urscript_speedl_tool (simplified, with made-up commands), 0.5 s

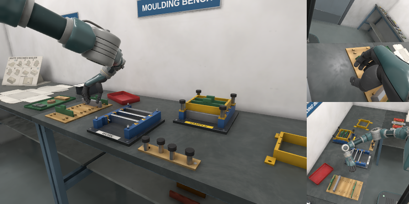R -303 256 853, -12 99 -3, -98 -13 -16, 26, tips 15 26 124, 21 67 126, 4 67 125, -13 67 122, -27 69 109. Base. Camera 347, -1 30 95, 100 3 0

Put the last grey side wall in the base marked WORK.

speedl(in_tool([-0.107, 0.047, 0.006, -0.08, -0.18, 1.18]), a=5)
rq_move(190)
set_thumb([0.001, 0.002, 0.000])
set_index([0.000, 0.000, 0.000])
set_middle([0.000, 0.000, 0.000])
set_ring([0.000, 0.000, 0.000])
set_little([0.000, 0.000, 0.000])
set_base([0.000, 0.000, 0.000])
